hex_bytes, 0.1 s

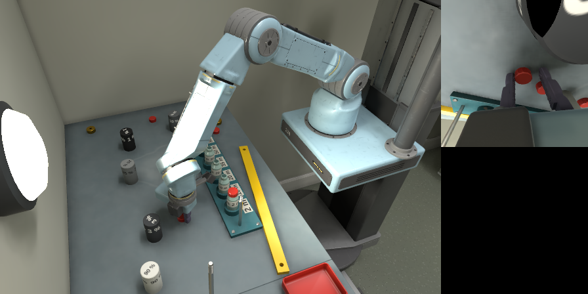R -90 721 548, 2 100 3, -85 0 53, 36. Camera 736, 0 65 76, 100 0 0

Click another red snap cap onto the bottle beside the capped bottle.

800800800800800800C1A
